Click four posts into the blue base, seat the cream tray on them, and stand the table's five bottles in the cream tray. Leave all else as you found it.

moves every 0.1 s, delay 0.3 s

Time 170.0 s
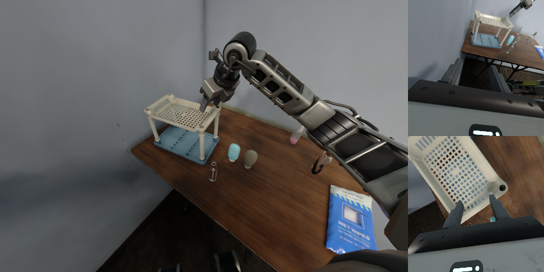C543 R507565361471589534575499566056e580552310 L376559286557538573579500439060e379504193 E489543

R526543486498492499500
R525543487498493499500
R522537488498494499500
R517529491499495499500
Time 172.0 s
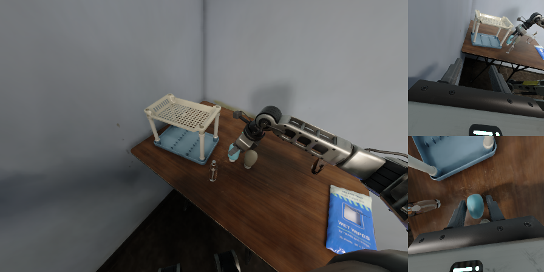C543 R529609350469592523560500580043e600565289 L376559286556538573579500439060e379504193 E489543

hold
R500500500500500500497
hold
R500500500500500500497
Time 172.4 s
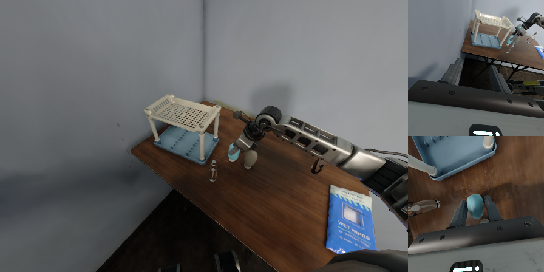C543 R529609350469592523560500580037e600565289 L376559286556538573579500439060e379504193 E489543

hold
R500500500500500500497
hold
hold
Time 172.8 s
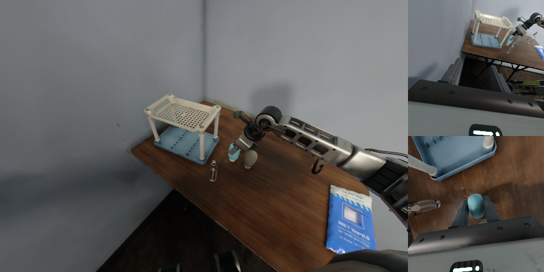C543 R529609350469592523560500580031e600565289 L376559286556538573579500439060e379504193 E489543

hold
R500487501
R499473501
R497460502500501500500
R495452505
R490448508500501500500
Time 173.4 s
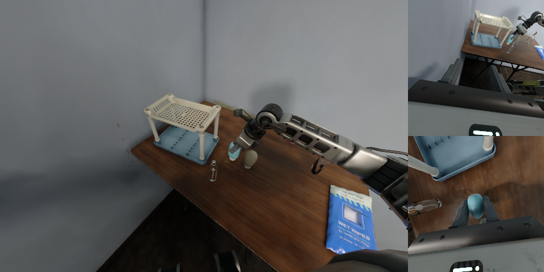C543 R529603350469592523560500580030e600563290 L376559286556538573579500439060e379504193 E489543

R487448511500502500500
R485449513500503500500
R484449514
R483449514500502500500
